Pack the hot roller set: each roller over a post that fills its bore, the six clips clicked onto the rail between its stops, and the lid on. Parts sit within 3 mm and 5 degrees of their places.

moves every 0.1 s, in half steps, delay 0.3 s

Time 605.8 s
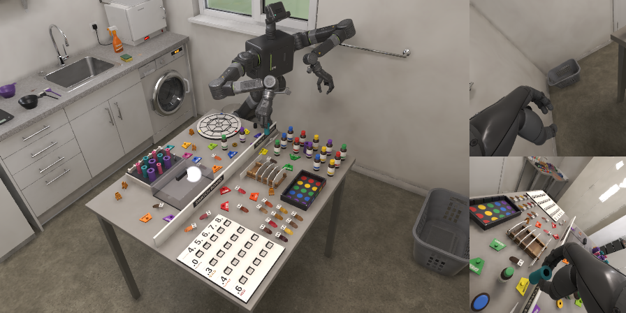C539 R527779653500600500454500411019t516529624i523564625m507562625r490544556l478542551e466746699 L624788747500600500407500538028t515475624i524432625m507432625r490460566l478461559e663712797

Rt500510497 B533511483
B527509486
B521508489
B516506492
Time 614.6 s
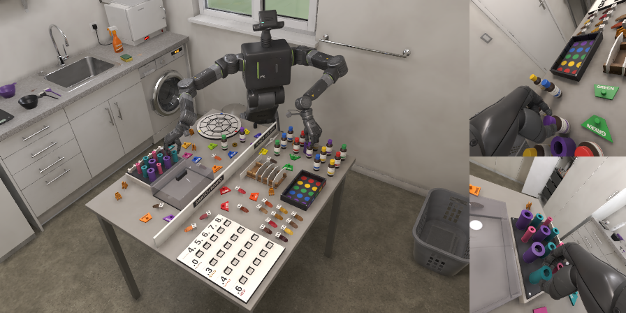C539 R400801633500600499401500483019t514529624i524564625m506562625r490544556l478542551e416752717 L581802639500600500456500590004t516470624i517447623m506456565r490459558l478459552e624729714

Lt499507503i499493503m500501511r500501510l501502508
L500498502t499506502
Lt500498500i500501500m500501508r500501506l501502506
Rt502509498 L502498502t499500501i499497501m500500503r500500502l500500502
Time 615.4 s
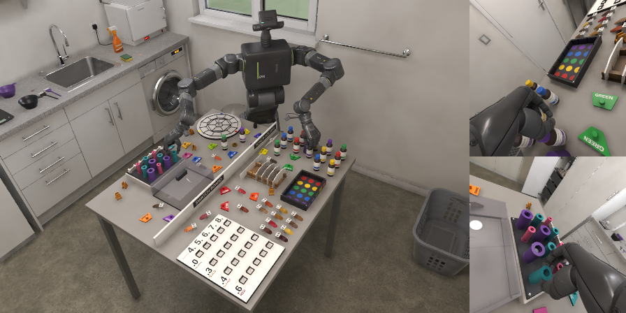C539 R400801633500600500401500483019t514529624i524564625m506562625r490544556l478542551e416752717 L580804634500600500456500590000t516462623i516446624m506457573r490460565l479461559e621731712

R504482503t500498500i500502500m500503500 Lt500504501
R506460503500498500500t500496500i500504500m500504500
R529446509500490500500t501494500i500506500m500508500r500498504l501498503
R558448515500478500500t501496500r500499503l500499503
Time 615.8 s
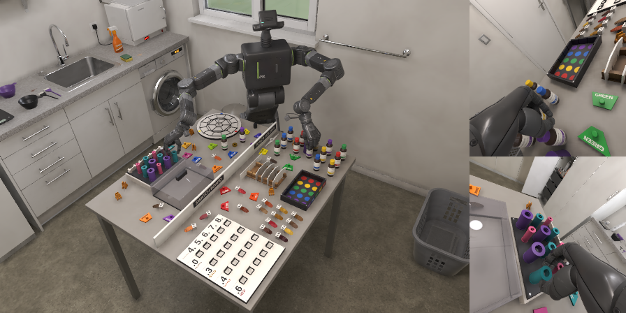C539 R400801633500600500401500483023t514527624i524565625m506564625r490544556l478542551e416752717 L580804634500600500456500590000t515462624i516444625m506457574r490460566l479461559e621731712

R578460520500470500500r500498506l500499504
R582472521500468500500r500499503l500499502
R572482518500472500500l501498504
R557488513502478500500r500500502
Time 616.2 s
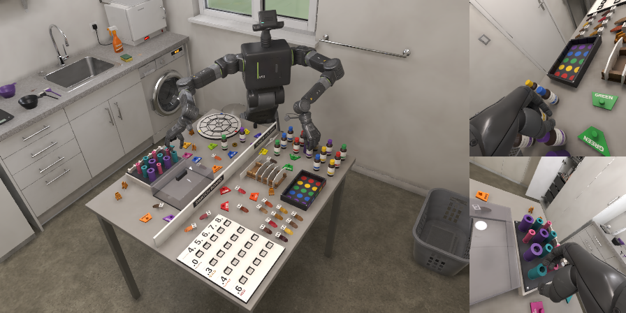C539 R405793634500600500403500476035t515522624i524571625m506571625r490542558l478541553e414750719 L580804634500600500456500590000t515464624i516443626m506457574r490460566l478461560e621731712

R535492508502488500500l501499503
R515496504500496498500r500500502
Rr500500502l500500502
hold
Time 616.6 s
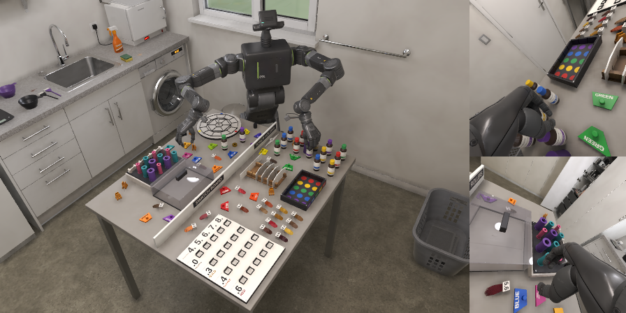C539 R421789638499600500410499456036t515521624i524572625m506573625r490541562l479539558e412749722 L580804634500600500455500590000t515464624i516443626m506457574r490460566l478461560e621731712

R502496502r500500502
Ri499501500
Rt500495501i499507501m499494497
Rt500484502i496519502m499479483
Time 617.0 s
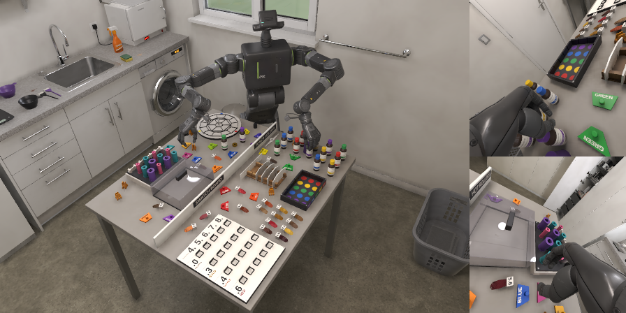C539 R422789638500600500411500455036t515521624i524572625m506573625r490541565l479539560e412749722 L579804634500600500456500590000t515464624i516443626m506457574r490460566l478461560e621731712

Rt500474500i494527499m499474466r500499500
Rt501473498i493525497m500480459
Rt501481497m501492468
Rm501498486
Rt500497499m501499494
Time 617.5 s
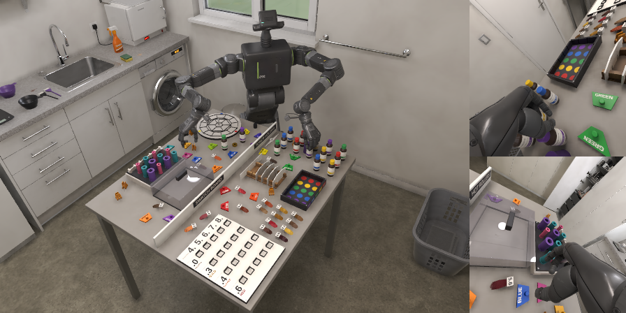C539 R422789638500600500411500455050t515507626i520590627m505552608r490541566l479539560e412749722 L580804634500600500456500590000t515464624i516443626m506457574r490460566l478461560e621731712

Rm500499497
R509496506500498502500t499503501i499497501 L502490502t500503500i500496500
R533496509502492502500t499509501i499491501 L503468505t500509500i499491500
R561496514503486505500t500514501i500488501 L514448514t500513500i499487500
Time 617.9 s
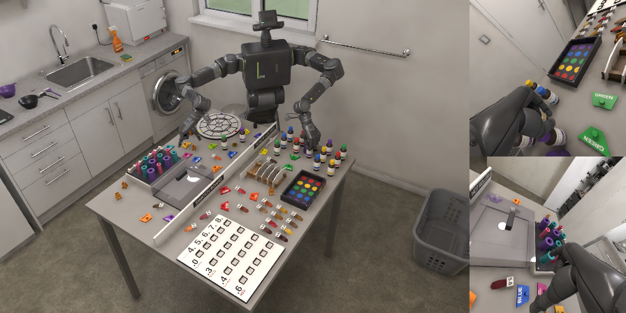C539 R422789638500600500411500455071t515488623i516605624m506544577r490540566l479539560e412749722 L580804634500600500456500590000t515464624i516443626m506457574r490460566l478461560e621731712

R588496518503480505500t500513500i500488500 L543448537500498500500
R605496525505476507500t500511500i500488500 L570458560500494500500e568464545
R617496527505474507500t500512500i500487500 L583470574500494500500e580470557
R617496527505474507500t500515500i500487500 L585478576502494500500e579478563
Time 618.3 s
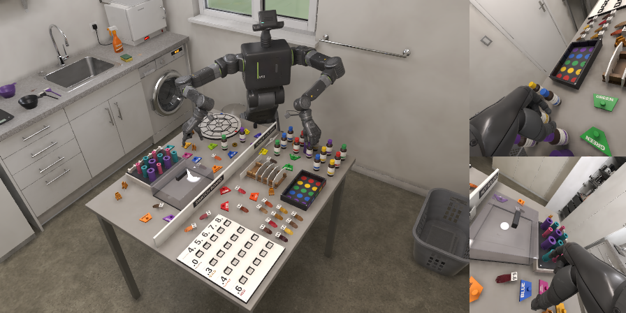C539 R430789639498600501414499449054t515499625i515594625m506543575r490540566l479539560e413749720 L581797636500600500456500590014t515474624i515433626m506456574r490460566l478461560e626727715

R616498524505474507500t500513500i500488500 L585484576502494500500e578486569
R614500524505474507500t500510500i500488500e541494456 L583486576500494500500
R612500524503476507500t500508500i500495500e546474455 L583488576500494500500
R611498526503476509500t500501500i500495500e550458453 L585492576502494500500
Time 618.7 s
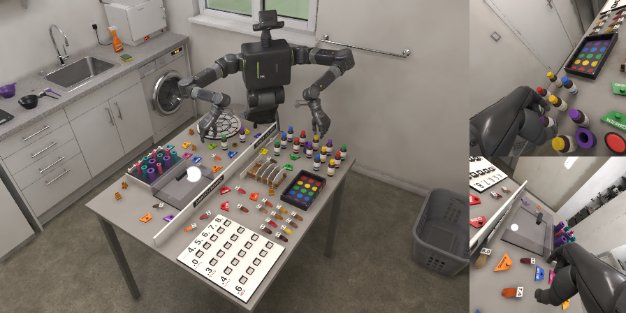C539 R450788644493600503423497436035t515512624i515580625m506543575r490540566l479539560e418750715 L596792648500600500452500588019t515477624i515429626m506456574r490460566l478461560e639722725

R615498526503474509500t500503500e556448452 L585490576502494500500
R615500526505474509500i500497500m500501499e569446450 L585494576502494500500
R613500526503474507500t501500500i499500500m500501500e576444453 L585494576500494500500
R611500526503474507500t500501500i500498500 L583494576500494500500
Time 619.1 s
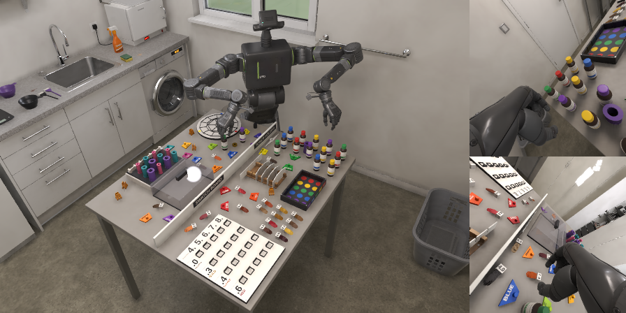C539 R473789649487599504436495423019t515523624i515571625m506543575r490540566l479539560e427746705 L613789664500600500448500586020t515477624i515429626m506456574r490460566l478461560e654721741

R609500525501474508500t500501500i499500500e591434464 L583494576500494500500e539530610
R611502526501474508500i500499500e602436468 L583494576500494500500e531536612
R609500525501476508500e603446476 L581494576500494500500
R611508528501474506500e604474480 L581498576502494498500
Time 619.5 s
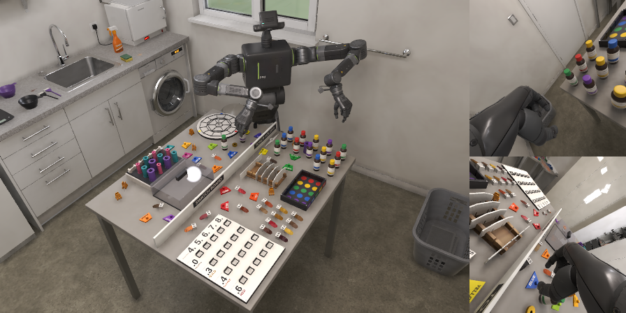C539 R497789654480598503452493412018t515523624i515569625m506544574r490540566l479539560e442736696 L631789679500600500445500583020t515477624i515429626m506456574r490460566l478461560e665727762

R609504525499474506500e601486486 L576494569502496498500
R607506525499474508500 L567496563500496500500
R609506525499474508500 L553496551500496500500
R607508525499476508500 L535498536
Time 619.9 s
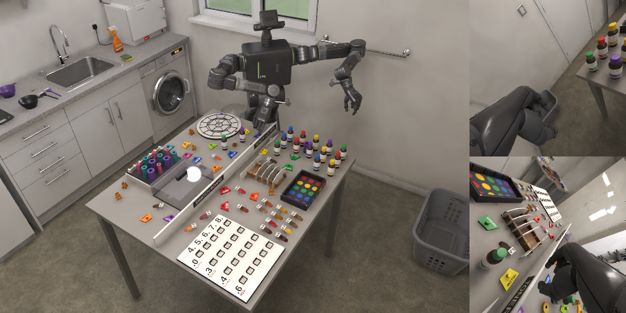C539 R520790659473596499470491405017t515524625i515569626m506544574r490540566l479539560e464725690 L649788695500600500441500581020t515477624i515429626m506456574r490460566l478461560e670736786

R609512525499474508500 L518498517
R607516525497474508500e594534509
R603524524497476506500e586566510 L498498500
R590536522497478504500e569588509
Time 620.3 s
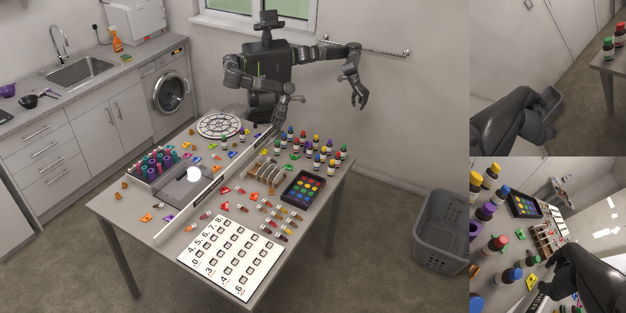C539 R543792664468594493488489401017t515524625i515569626m506544574r490540566l479539560e485725689 L660788706499600500439500580020t515477624i515429626m506456574r490460566l478461560e669746801

R551554512e541590509
R515564504498496500500e515588506
R498558500e501572504
R494544501500500500500e499558504
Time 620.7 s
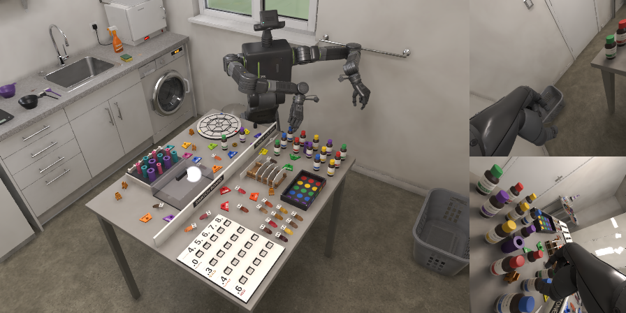C539 R567798669465592485508487401017t515524625i515569626m506544574r490540566l479539560e504742691 L662788706499600500439500580020t515477624i515429626m506456574r490460566l478461560e669747802

R496516499
L500496502500498500500
hold
hold
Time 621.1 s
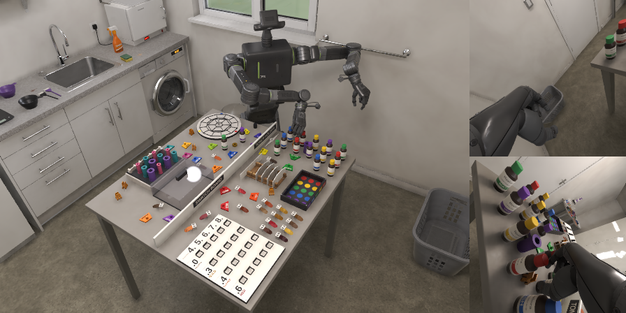C539 R567809669465592485508487401017t515524625i515569626m506544574r490540566l479539560e504752692 L661788706500600500439500580020t515477624i515429626m506456574r490460566l478461560e669747802

hold
hold
L496498499
R494500499 L494498499
hold
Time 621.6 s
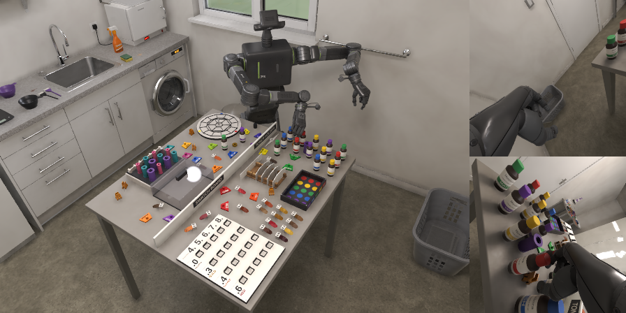C539 R567809669465592485508487401017t515524625i515569626m506544574r490540566l479539560e504753692 L661788706499600500439500579020t515477624i515429626m506456574r490460566l478461560e669747802

hold
hold
hold
R498502502
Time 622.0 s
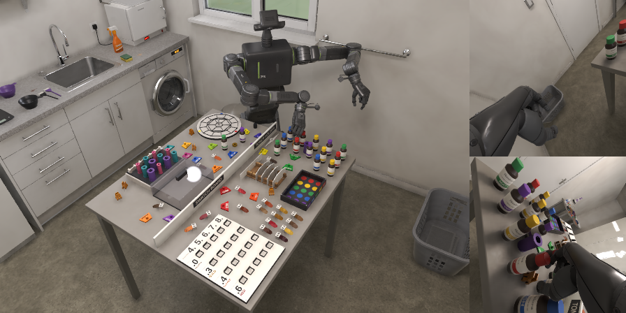C539 R567810668465592485508487401017t515524625i515569626m506544574r490540566l479539560e504753692 L661788706499600500439500579020t515477624i515429626m506456574r490460566l478461560e669746801

R497506504502502500500
R498508502
R498510502
R496510501
R498510502
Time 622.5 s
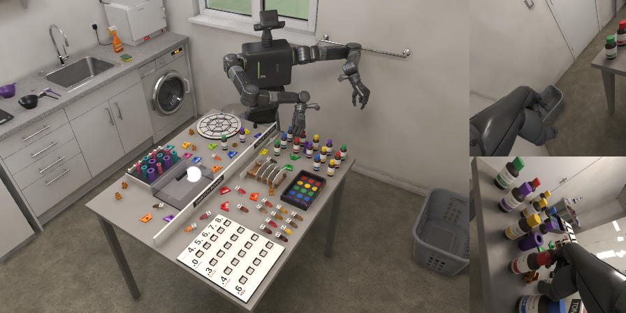C539 R567811669464592486507488401017t515524625i515569626m506544574r490540566l479539560e504753692 L661788706499600500439500579020t515477624i515429626m506456574r490460566l478461560e669746801

R498510500
R498510500
R498510500e499518504
R498510500
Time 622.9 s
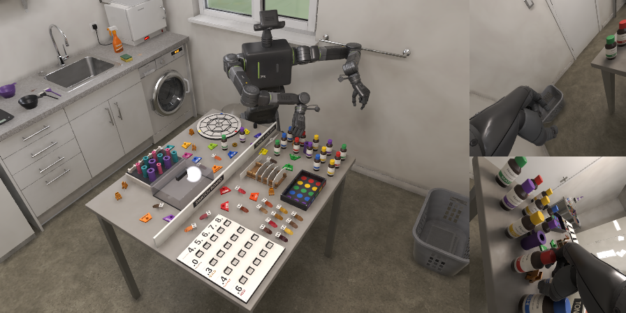C539 R567813669464592486507488401017t515524625i515569626m506544574r490540566l479539560e504755692 L661788706499600500439500579020t515477624i515429626m506456574r490460566l478461560e669746801

R496512501
R498510502
R498510502e501516504
R498510500e499520504
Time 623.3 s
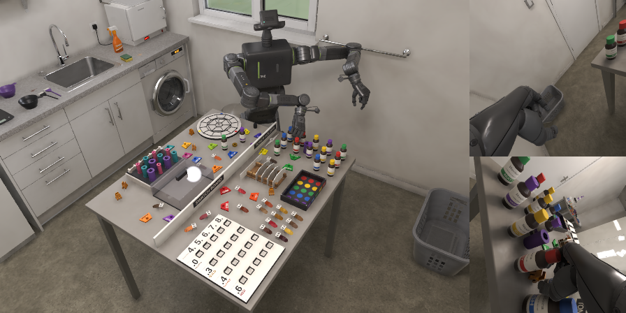C539 R567816669464592486507488401017t515524625i515569626m506544574r490540566l479539560e504758693 L661788706499600500439500579020t515477624i515429626m506456574r490460566l478461560e669746801

R498508500e499516504
hold
R498500502
L498498500
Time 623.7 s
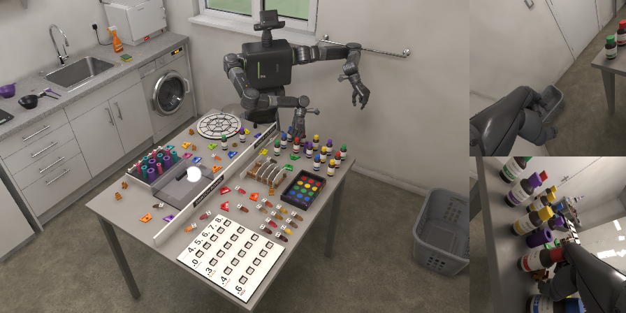C539 R567818669464592486507488401017t515524625i515569626m506544574r490540566l479539560e504760693 L661788706499600500439500579020t515477624i515429626m506456574r490460566l478461560e669746801

hold
Rt500502500i500498500
Rt500505500i500495500
Rt500505500i500495500
Rt500505500i500494500
Rt500505500i500494500
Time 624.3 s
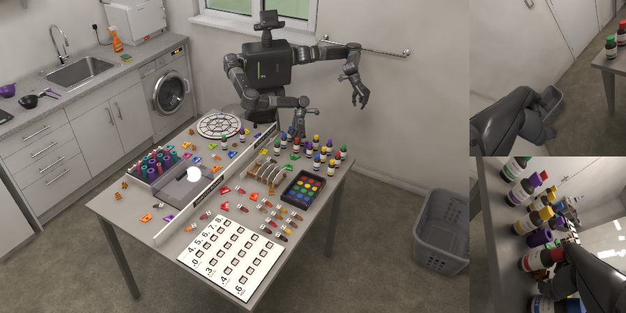C539 R567818669465592486507488401014t515526625i515567626m506544574r490540566l479539560e504761694 L661788706499600500439500579020t515477624i515429626m506456574r490460566l478461560e669746801

Rt500504500i501494500
Rt500502499i500497499
Rt500505498i501494498m500500499r500500499l500501499
Rt501509497i501491496m500500497r500500497l501500497
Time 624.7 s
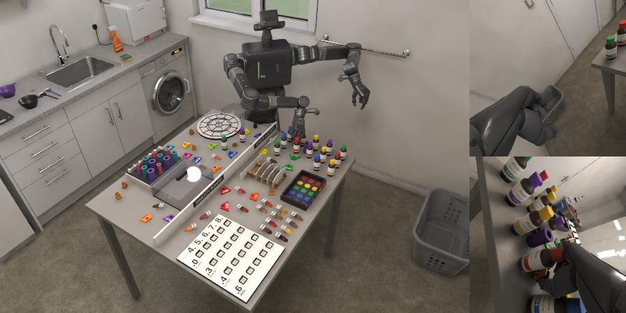C539 R567818669465593486507488401007t515531625i515562626m506544574r490540566l479539560e504761694 L661788706499600500439500579020t515477624i515429626m506456574r490460566l478461560e669746801

Rt501510497i502491497
Rt501511497i501490497m500500497r500500497l501501497
Rt501511497m500500497r500500497l501500497
Ri501489497m500500497
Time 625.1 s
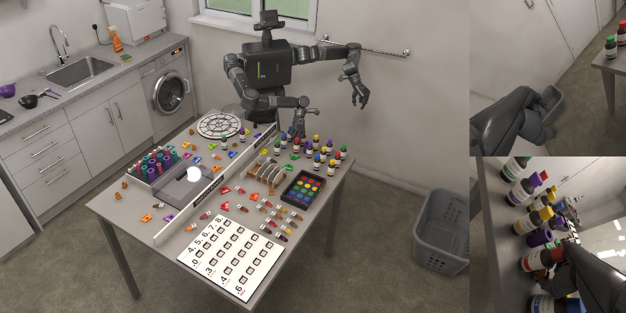C539 R567818669465592486507488401005t515532624i516560625m506544573r490540564l479539558e504761694 L661788706499600500439500579020t515477624i515429626m506456574r490460566l478461560e669746801

Rm500500497r500500497l500500498
hold
Rm500500497r499501497l500500498
hold
Rt502511497m500500497l500501498
